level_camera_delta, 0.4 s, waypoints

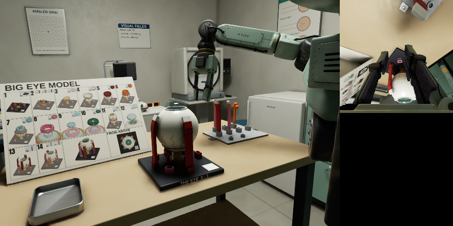R 113 99 791, -16 96 -23, 83 1 -56, 31. Base. Camera 282, -1 20 98, 100 4 0

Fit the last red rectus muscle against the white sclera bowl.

R571487539501552499500 B500500500
